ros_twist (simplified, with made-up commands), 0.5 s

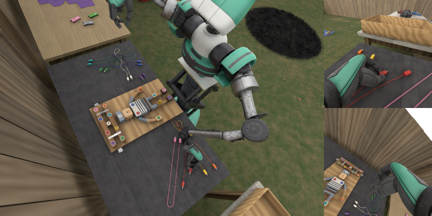R 437 -147 514, 0 0 -100, 100 0 0, 8, tips 22 31 125, 21 63 125, 5 45 116, -9 32 67, -20 34 61. L 375 467 -1, 48 40 -78, 63 -78 -1, 1, tips 22 -35 125, 21 -59 126, 5 -43 114, -9 -33 67, -20 -34 60. Base. Camera 671 409 928, -34 -33 -88, -83 55 12

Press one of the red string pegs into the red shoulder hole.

right_twist: {linear: {x: 0.000, y: 0.000, z: 0.000}, angular: {x: 0.00, y: 0.00, z: 0.00}}
right_gripper: {position: 0.008}
right_thumb: {thumb_x: 0.000, thumb_y: 0.000, thumb_z: 0.000}
right_index: {index_x: 0.000, index_y: 0.000, index_z: 0.000}
right_middle: {middle_x: 0.000, middle_y: 0.000, middle_z: 0.000}
right_ring: {ring_x: 0.000, ring_y: 0.000, ring_z: 0.000}
right_little: {little_x: 0.000, little_y: 0.000, little_z: 0.000}
left_twist: {linear: {x: 0.016, y: -0.069, z: 0.115}, angular: {x: -0.20, y: 0.22, z: 0.26}}
left_gripper: {position: 0.000}
left_thumb: {thumb_x: 0.000, thumb_y: 0.000, thumb_z: 0.000}
left_index: {index_x: 0.000, index_y: 0.000, index_z: 0.000}
left_middle: {middle_x: 0.000, middle_y: 0.000, middle_z: 0.000}
left_ring: {ring_x: 0.000, ring_y: 0.000, ring_z: 0.000}
left_little: {little_x: 0.000, little_y: 0.000, little_z: 0.000}
cmd_vel: {linear: {x: 0.000, y: 0.000}, angular: {z: 0.000}}
